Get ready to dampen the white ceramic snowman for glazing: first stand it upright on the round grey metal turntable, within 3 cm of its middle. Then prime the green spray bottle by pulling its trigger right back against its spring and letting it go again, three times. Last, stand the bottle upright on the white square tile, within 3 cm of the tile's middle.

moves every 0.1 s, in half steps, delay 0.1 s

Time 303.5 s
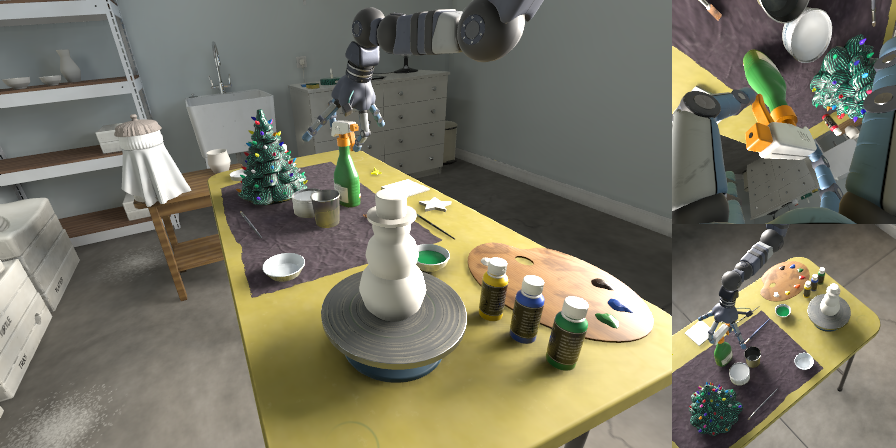C527 R503551478475591533451459577089t500447646i614500630m500553646r387500630e559499404

R499500498
hold
hold
R500500500503500501500t500504500m500496500
R498502501t500507500m500493500
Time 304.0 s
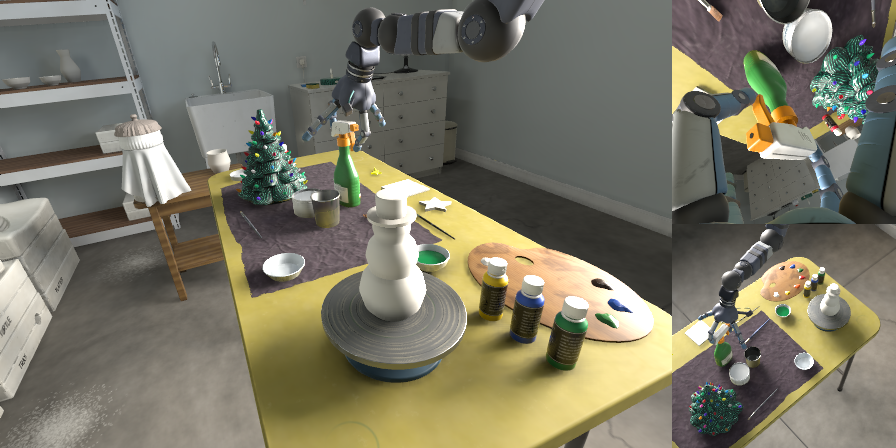C527 R503551478475591533451459577089t500447646i614500629m500553646r386500629e559499404

R498502501504500502500t500510500m500490500
R498502504508500505500t500505499m500491499
R499504505510500505500t500517497i495500504m500473494r503500503
R497504507510500505500t500528492i494500505m500457485r506500505
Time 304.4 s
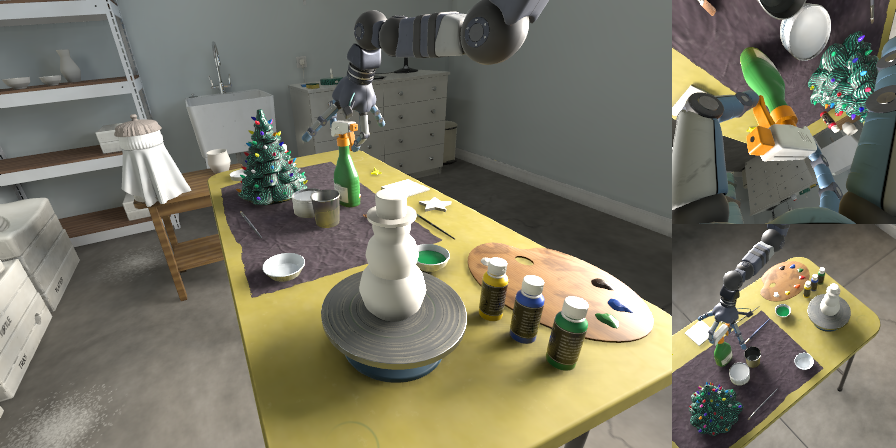C527 R503552478473589537452455575083t500452646i614500629m500550647r386500629e560500402

Rt500531490i494500505m500455482r506500505
Rt500534488i494500505m500457482r506500505
Rt500534487i494500505r506500505
R500500500i493500505r507500505
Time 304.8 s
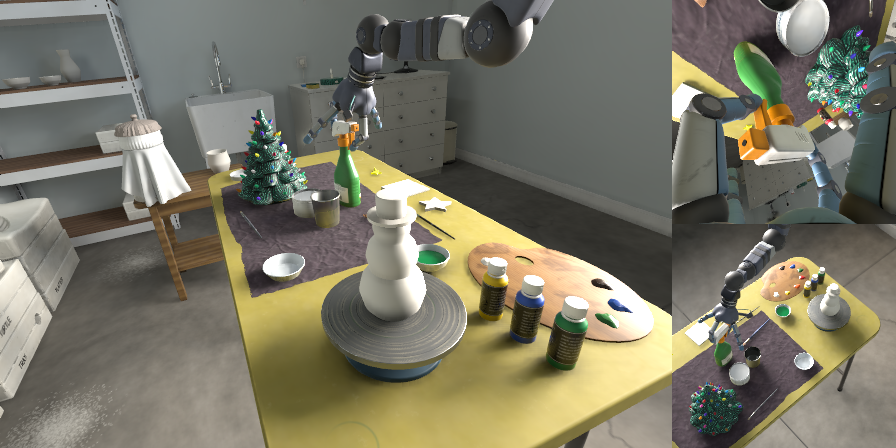C527 R503552479471587540453451574071t500456646i607500635m500543645r392500635e561501401

Rt500525492i496500503m500466488r504500503
Rt500508498i501500499m500487497r499500499
R499500498497500499500t500499500i505500497m500499500r495500497
R501498497495500499500m499500500
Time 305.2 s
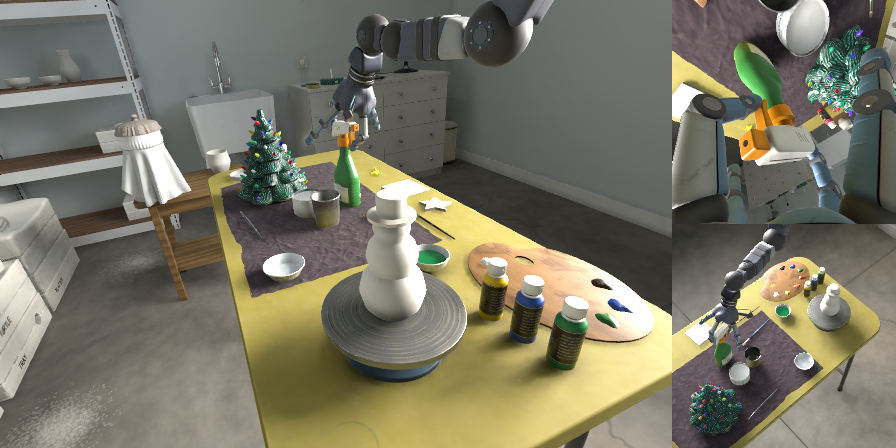C527 R503552479471587540453451574071t500456646i603500639m500544645r397500638e561501401

R502498496493500497500t500501500m500498500
R503498498494500494500t500502500i501500499m500496499
R501498497495500496500t500501500i502500498m501497499
R501498497495500499500t500497500i504500497m500500499r498500498
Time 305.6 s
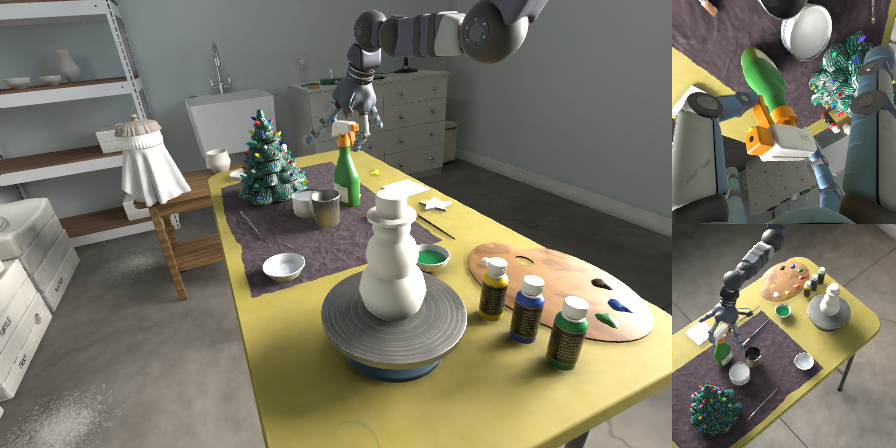C527 R503552478474590536452456576084t500451646i606500637m500551646r392500635e560500403

R502500499496500498500t500493500m500504500r496500496
Rt500490500m500508500r495500495
R499500498500500500500t500493500i504500497m500509500r495500496
Rt500497500i504500496m500505500r496500497
